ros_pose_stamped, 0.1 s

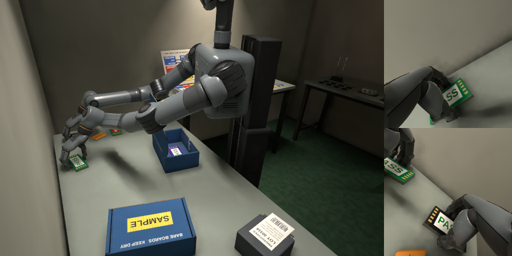R 721 -236 16, 1 -1 -100, 92 38 0, 53, tips 16 11 123, 27 80 124, 6 81 124, -16 80 121. L 679 -27 17, -1 1 -100, -84 -54 1, 52, tips 17 -11 124, 27 -80 125, 6 -81 125, -16 -80 121. Base. Camera 343 917 644, -18 -87 -46, -98 18 3
right_pose: {position: {x: 0.7206, y: -0.2357, z: 0.0160}, orientation: {x: 0.555, y: 0.832, z: -0.002, w: 0.006}}
right_gripper: {position: 0.0525}
right_thumb: {thumb_x: 0.0162, thumb_y: 0.0110, thumb_z: 0.1234}
right_index: {index_x: 0.0265, index_y: 0.0795, index_z: 0.1245}
right_middle: {middle_x: 0.0056, middle_y: 0.0807, middle_z: 0.1242}
right_ring: {ring_x: -0.0156, ring_y: 0.0804, ring_z: 0.1212}
left_pose: {position: {x: 0.6794, y: -0.0274, z: 0.0166}, orientation: {x: -0.877, y: 0.481, z: 0.006, w: 0.001}}
left_gripper: {position: 0.0525}
left_thumb: {thumb_x: 0.0167, thumb_y: -0.0114, thumb_z: 0.1237}
left_index: {index_x: 0.0265, index_y: -0.0798, index_z: 0.1246}
left_middle: {middle_x: 0.0056, middle_y: -0.0809, middle_z: 0.1249}
left_ring: {ring_x: -0.0155, ring_y: -0.0800, ring_z: 0.1210}
base: {forward: 0.0000, left: 0.0000, turn_left: 0.000}

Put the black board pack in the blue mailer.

right_pose: {position: {x: 0.7211, y: -0.2360, z: 0.0144}, orientation: {x: 0.555, y: 0.832, z: -0.002, w: 0.006}}
right_gripper: {position: 0.0366}
right_thumb: {thumb_x: 0.0172, thumb_y: 0.0140, thumb_z: 0.1234}
right_index: {index_x: 0.0265, index_y: 0.0785, index_z: 0.1244}
right_middle: {middle_x: 0.0056, middle_y: 0.0827, middle_z: 0.1242}
right_ring: {ring_x: -0.0156, ring_y: 0.0764, ring_z: 0.1212}
left_pose: {position: {x: 0.6806, y: -0.0275, z: 0.0164}, orientation: {x: -0.876, y: 0.481, z: 0.007, w: 0.000}}
left_gripper: {position: 0.0539}
left_thumb: {thumb_x: 0.0168, thumb_y: -0.0070, thumb_z: 0.1236}
left_index: {index_x: 0.0266, index_y: -0.0808, index_z: 0.1246}
left_middle: {middle_x: 0.0056, middle_y: -0.0759, middle_z: 0.1249}
left_ring: {ring_x: -0.0155, ring_y: -0.0809, ring_z: 0.1209}
